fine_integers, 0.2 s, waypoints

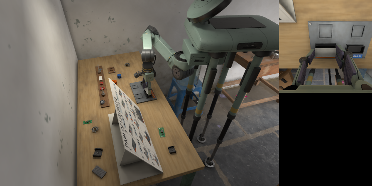R 463 92 937, 0 0 -100, 25 -97 0, 62. Base. Camera 506 960 1657, 1 -76 -65, -100 1 -3
46254,9175,93737,31163,3904,-15,6204,0,0,0

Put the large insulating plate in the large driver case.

46254,9175,92837,31171,3901,42,5736,-10,-5,1
